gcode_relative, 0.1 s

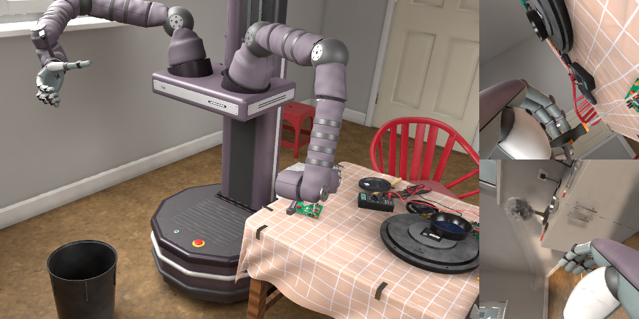R 676 -23 448, -6 99 16, 91 12 -41, 114, tips 15 -24 137, 21 109 141, 4 109 141, -13 110 136, -28 111 118. L 145 484 152, -79 -58 -21, 57 -82 10, 12, tips 13 -28 139, 23 -55 141, 4 -55 140, -13 -53 136, -28 -53 121. Camera 1389 1103 810, -73 -55 -41, -63 78 7

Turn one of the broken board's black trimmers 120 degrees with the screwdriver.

T2 G91 G1 X-0.5 Y-0.4 Z0.1 A0.0 B0.3 C-3.8 S0.0
